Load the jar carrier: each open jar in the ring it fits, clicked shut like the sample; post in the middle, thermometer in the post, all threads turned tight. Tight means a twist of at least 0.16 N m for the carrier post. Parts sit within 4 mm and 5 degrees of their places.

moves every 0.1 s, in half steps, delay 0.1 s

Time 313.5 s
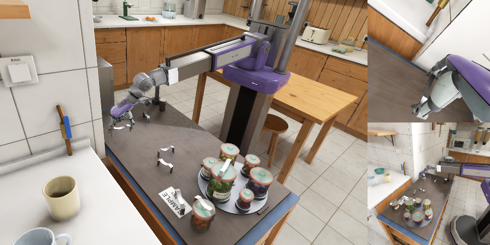C533 R452651459500600500415500447053t515496622i515596621m507531572r492528566l483531557e493597493

R596464458498488499500
R598466458498488499500
R600466457500488500500
R599466457501490498500
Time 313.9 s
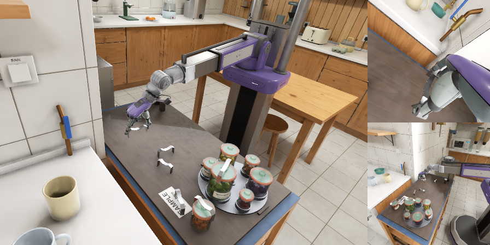C533 R472643450499600500420499440053t515496622i515596621m507532571r492528565l483531556e510590487

R599466455499488497500
R598468458498488499500
R598468458500488500500
R596468458501488498500
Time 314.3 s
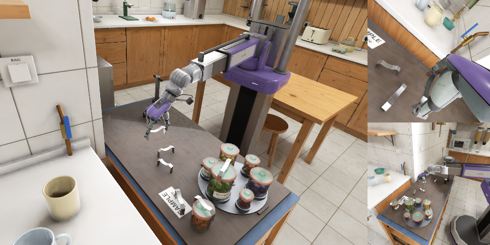C533 R493637440499600500425499434053t515496623i515596621m507532571r492528565l483531556e527585482

R599468457499488497500
R598468458499488497500
R598466458498488499500
R597468456500488500500
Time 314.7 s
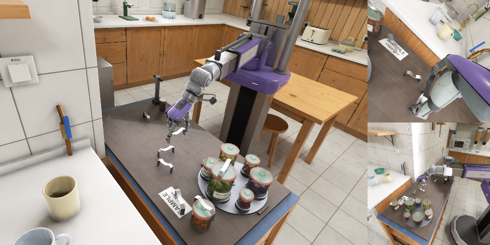C533 R513631431500600500431500428053t515496623i515596621m507532571r492528565l483531556e543579476

R596468458500488500500
R596468458499488497500
R598466458499488497500
R596468458501488498500
